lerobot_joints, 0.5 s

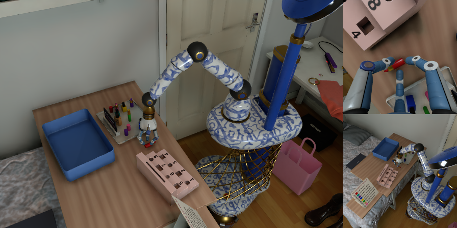R joints 15 40 14 100 6 35 34, 566 11 54, 12 20 -97, 72 -69 -5, 30, tips 0 -22 147, 20 12 147, -20 12 147. Torso joints 524. Base. Camera 796 1110 1326, -22 -69 -69, -95 30 2
{"j1.pos": 15.0, "j2.pos": 40.0, "j3.pos": 13.6, "j4.pos": 100.5, "j5.pos": 6.1, "j6.pos": 34.6, "j7.pos": 34.1, "grip.pos": 21, "thumb_x.pos": 0.0, "thumb_y.pos": -22.2, "thumb_z.pos": 146.9, "index_x.pos": 19.9, "index_y.pos": 11.8, "index_z.pos": 146.8, "middle_x.pos": -19.9, "middle_y.pos": 11.6, "middle_z.pos": 146.6, "t1.pos": 523.6, "forward.pos": 0.0, "left.pos": 0.0, "turn_left.pos": 0.0}

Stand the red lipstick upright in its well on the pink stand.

{"j1.pos": 42.3, "j2.pos": 36.3, "j3.pos": 39.0, "j4.pos": 137.4, "j5.pos": 7.1, "j6.pos": -20.0, "j7.pos": 20.9, "grip.pos": 21, "thumb_x.pos": 0.0, "thumb_y.pos": -22.4, "thumb_z.pos": 146.9, "index_x.pos": 20.1, "index_y.pos": 11.9, "index_z.pos": 146.2, "middle_x.pos": -20.1, "middle_y.pos": 12.3, "middle_z.pos": 146.7, "t1.pos": 523.5, "forward.pos": 0.0, "left.pos": 0.1, "turn_left.pos": 0.0}
